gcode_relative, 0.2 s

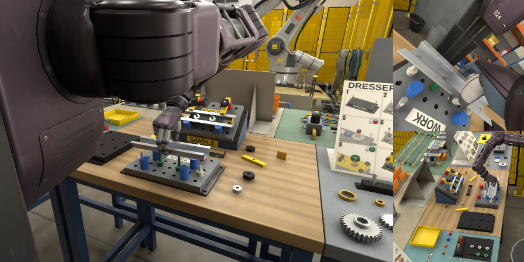R 416 -94 89, -9 5 -99, -96 27 10, 37, tips 13 13 103, 19 66 105, 6 61 105, -8 35 47, -18 35 43. Base. Camera -182 -252 366, 93 13 -34, 14 -99 2

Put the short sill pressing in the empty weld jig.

G91 G1 X0.8 Y1.3 Z-3.5 A1.5 B0.2 C0.5 S21.9
